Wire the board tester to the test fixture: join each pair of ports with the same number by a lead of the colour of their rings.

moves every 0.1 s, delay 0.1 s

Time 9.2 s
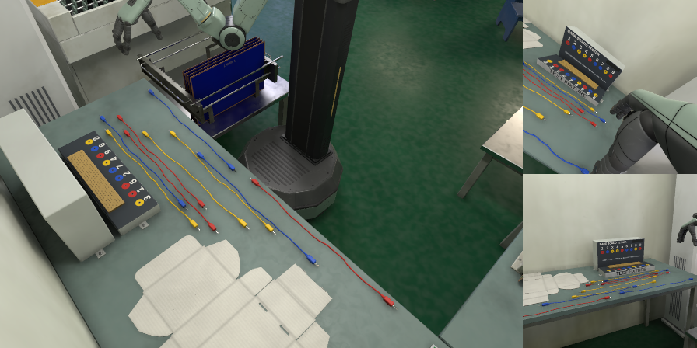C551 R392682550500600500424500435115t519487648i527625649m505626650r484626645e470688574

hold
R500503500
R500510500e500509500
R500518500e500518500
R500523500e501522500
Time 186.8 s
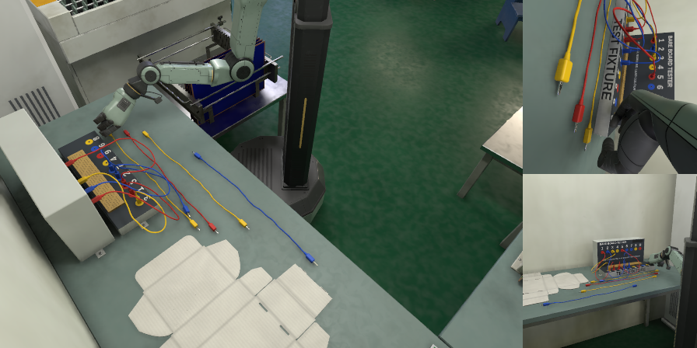C551 R352738502422562509488500401012t522534629i523579630m508552590r487548580e475714560

R498503503500499500500t500501500i500499500
R495507506500498500500
R492513508500496500500t501507497i501493497m500500497r500500498
R490518510500495500500t500501500i500499500m500501500r500501500
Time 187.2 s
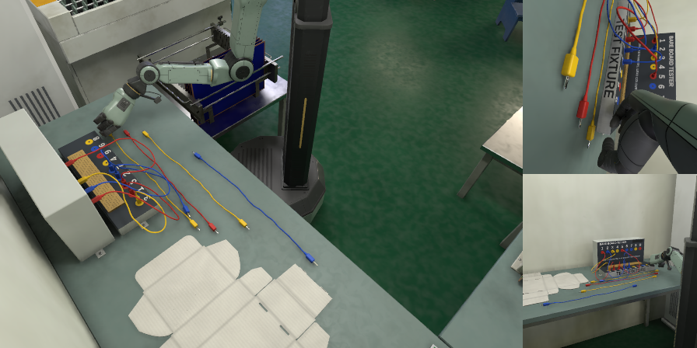C551 R351740504422562507491500400011t522535629i523578630m508552589r487548580e475714560

R491518509t501505498i501495498m500500499r500500498
R494516505500498501500t500497502i500502502m500500502r500500501
R498511502t500501500i500498500m500500501r500499500
R501507501500501500500t499498501i499503501r500500501
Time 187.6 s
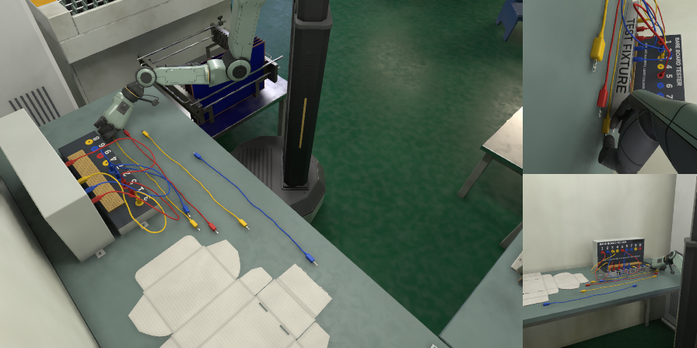C551 R347748506421561503496500400007t523538628i524575630m508552589r487548579e472713561

R505504502500507499500
R509502503501514499500i500502501
R511500502501517500500
R511500502500517501500
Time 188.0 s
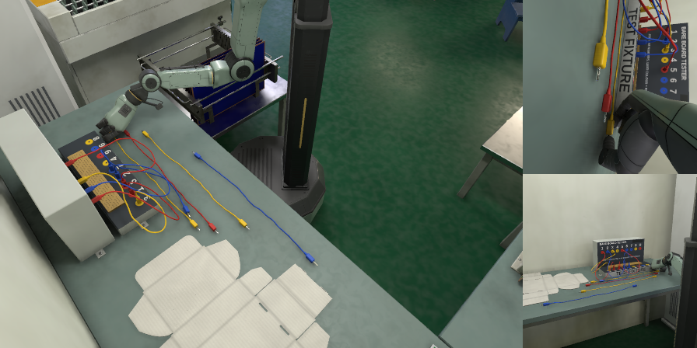C551 R350749508423562515481501402009t522537628i523577631m508553589r487548580e475714561

R509500502500516501500i500499500
R508500501500516500500
R507500501500517500500
R506500501500518500500
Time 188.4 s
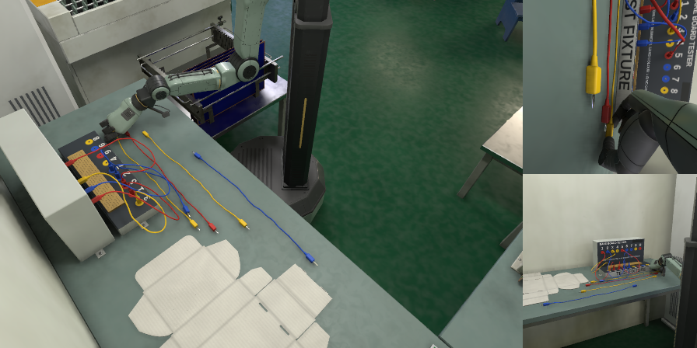C551 R354749509429562533458500409009t522537628i524576631m508553589r487548580e480714561

R504500501500518500500
R502500501500517500500
R501500501500511501500
hold
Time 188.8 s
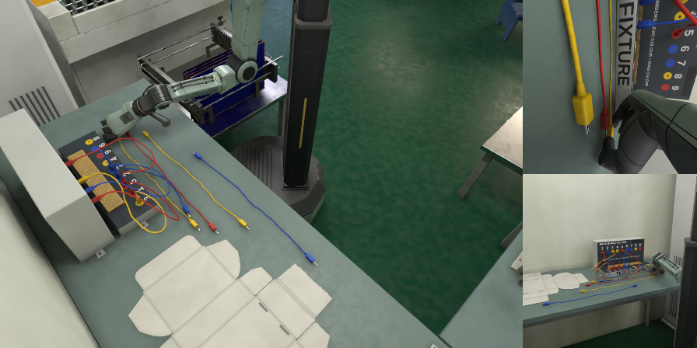C551 R356749511439562550436500423009t522537628i524576631m508553589r487548580e478714558

R501500500501501500500
hold
hold
Ri500499500
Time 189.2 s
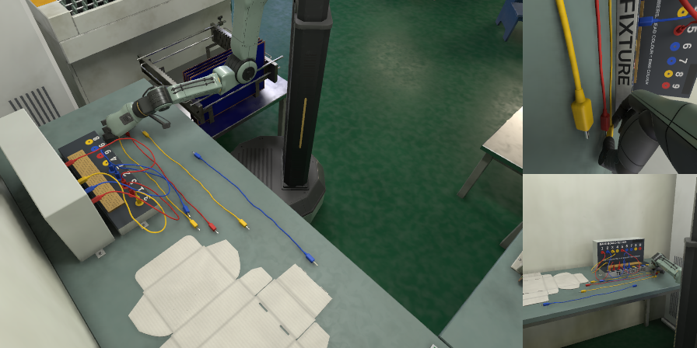C551 R356749511440561552435500424009t522537628i524576631m508553589r487548580e477714557

Rt500504500i500495500
hold
Ri500495500
Rt500502500i501495500
R500500500t500502500i501495500
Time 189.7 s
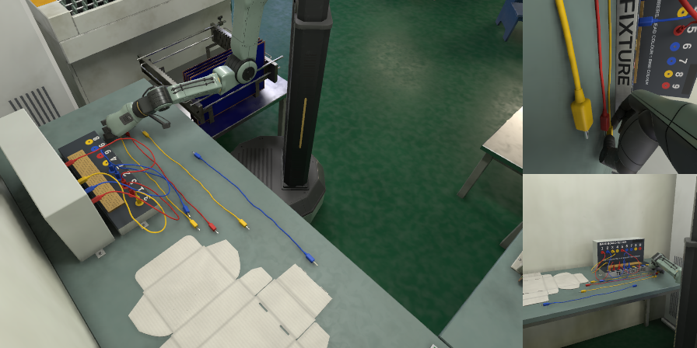C551 R356749511440561552435500424003t522540629i524572631m508553589r487548580e477714557

Rt501506497i502492496m500500499r500500499
Rt503517490i504483489m500500496r500500497
Rt504524485i505478484r500500496
Rt503521488i504482488m500500496
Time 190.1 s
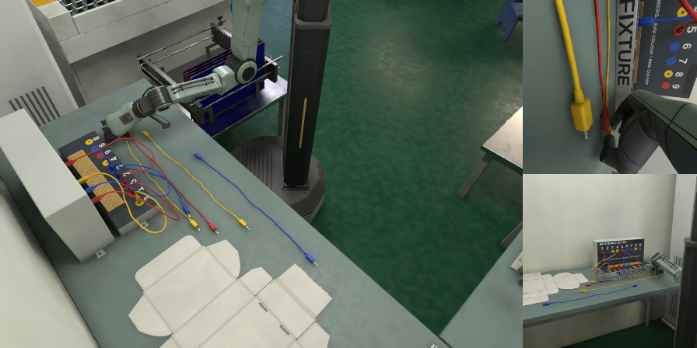C551 R356749511440561552435500424000t522541628i524568630m508553588r487548578e477714557

Rt503519490i504483490m500500496r500500497
Rt503515493i503486493m500500496r500500497
Rt503514493i503487493m500500496r500500497
Rt503516492i503485492m500500496r500501497
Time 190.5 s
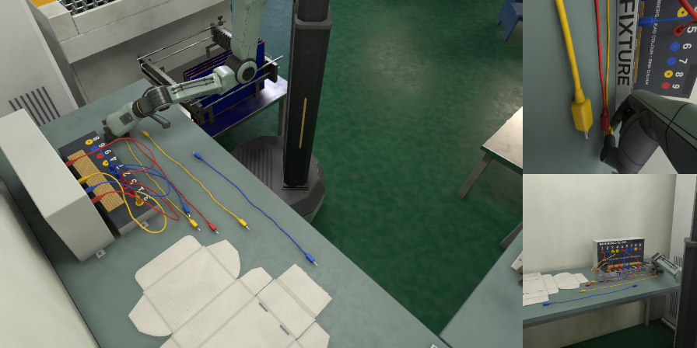C551 R356749511440561552435500424000t522541629i525568630m508553582r487549574e477714557

R500500500t503519489i501482489m500500496r500501497
R500496499t504520488i503481488m500500497r500501497
R501490497498500499500t503516491i503485491m500501497r500501497
R503486494497500497500t503514492i502487492r500501497
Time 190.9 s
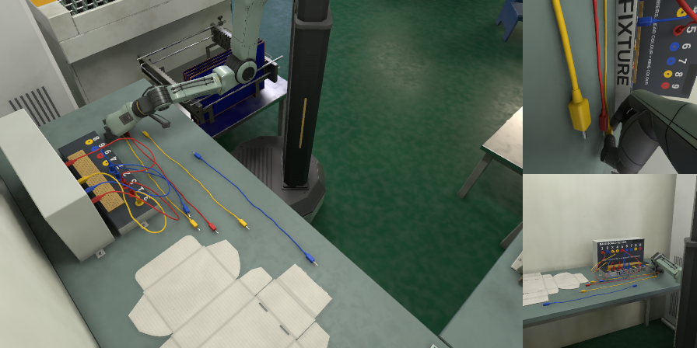C551 R356748510440561552435500424000t521542629i525568631m508553577r487550570e477714557

R504480490495500494500r500501498
R505475485492501491500r500502499
R507473482488502488500t503517491i503485491
R509472479485502485500t504520489i504482489
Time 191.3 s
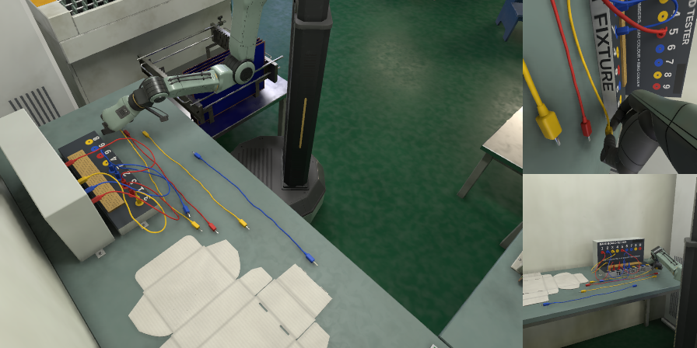C551 R358740506446570547435500424001t521541628i524568631m508554576r487551567e474713555

R509472476483502482500t504523487i504479487
R510472474481502481500t505525485i503477484
R511474473481502481500t507527482i505474481
R512477472482501481500t507528481i506473480
